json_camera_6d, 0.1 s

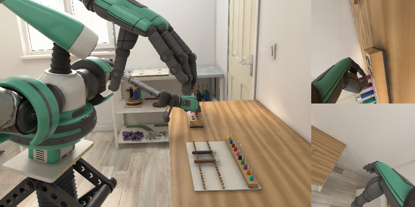R -8 -30 418, 5 96 28, 97 2 -26, 96, tips 15 -12 123, 21 106 124, 4 106 125, -13 107 122, -28 104 102. L 216 39 1466, 42 23 88, -89 -6 45, 2, tips 15 -35 124, 16 -60 125, 7 -45 63, -10 -42 56, -22 -42 51. Base. Camera 522, -5 -96 -28
{"right": {"position": [-0.008, -0.030, 0.418], "rotation": [0.255, -0.282, 0.925, 0.965, 0.021, -0.260], "gripper": 0.096, "thumb": [0.015, -0.012, 0.123], "index": [0.021, 0.106, 0.124], "middle": [0.004, 0.106, 0.125], "ring": [-0.013, 0.107, 0.122], "little": [-0.028, 0.104, 0.102]}, "left": {"position": [0.216, 0.039, 1.466], "rotation": [-0.158, 0.971, -0.179, -0.891, -0.062, 0.449], "gripper": 0.002, "thumb": [0.015, -0.035, 0.124], "index": [0.016, -0.060, 0.125], "middle": [0.007, -0.045, 0.063], "ring": [-0.010, -0.042, 0.056], "little": [-0.022, -0.042, 0.051]}, "base": [0.000, 0.000, 0.000]}

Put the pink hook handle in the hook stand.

{"right": {"position": [-0.008, -0.029, 0.418], "rotation": [0.255, -0.282, 0.925, 0.965, 0.021, -0.260], "gripper": 0.096, "thumb": [0.015, -0.012, 0.123], "index": [0.021, 0.106, 0.124], "middle": [0.004, 0.106, 0.125], "ring": [-0.013, 0.107, 0.122], "little": [-0.028, 0.104, 0.102]}, "left": {"position": [0.215, 0.039, 1.466], "rotation": [-0.159, 0.971, -0.180, -0.891, -0.063, 0.449], "gripper": 0.000, "thumb": [0.015, -0.037, 0.123], "index": [0.016, -0.057, 0.125], "middle": [0.007, -0.045, 0.062], "ring": [-0.010, -0.043, 0.056], "little": [-0.021, -0.041, 0.052]}, "base": [0.000, 0.000, 0.000]}
